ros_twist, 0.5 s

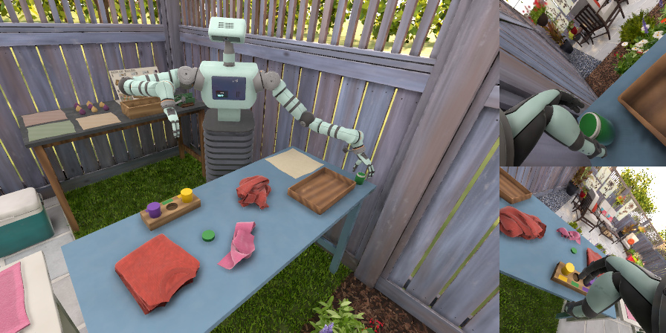R 420 -238 283, 0 0 -100, 94 34 0, 44, tips 12 11 104, 18 67 105, 4 68 105. L 414 722 64, 0 0 -100, -74 -68 0, 70, tips 13 2 105, 18 -81 105, 4 -81 105. Base. Camera 1491 34 775, -85 6 -53, 5 100 4

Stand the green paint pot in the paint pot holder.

right_twist: {linear: {x: 0.000, y: 0.000, z: 0.000}, angular: {x: 0.00, y: 0.00, z: 0.00}}
right_gripper: {position: 0.044}
right_thumb: {thumb_x: 0.000, thumb_y: 0.000, thumb_z: 0.000}
right_index: {index_x: 0.000, index_y: 0.000, index_z: 0.000}
right_middle: {middle_x: 0.000, middle_y: 0.000, middle_z: 0.000}
left_twist: {linear: {x: 0.001, y: 0.001, z: -0.034}, angular: {x: 0.00, y: 0.00, z: 0.00}}
left_gripper: {position: 0.070}
left_thumb: {thumb_x: 0.000, thumb_y: 0.000, thumb_z: 0.000}
left_index: {index_x: 0.000, index_y: 0.000, index_z: 0.000}
left_middle: {middle_x: 0.000, middle_y: 0.000, middle_z: 0.000}
cmd_vel: {linear: {x: 0.000, y: 0.000}, angular: {z: 0.000}}
